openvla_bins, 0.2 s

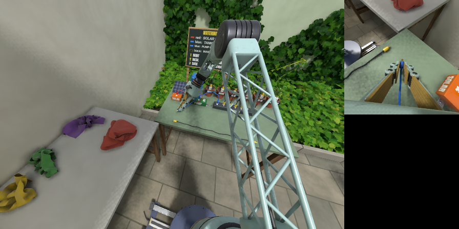R 78 -61 1049, -48 75 46, -39 -65 66, 14. Base. Camera 782, 0 -69 -73

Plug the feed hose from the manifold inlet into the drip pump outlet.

141 124 115 133 150 109 1 128 128 128
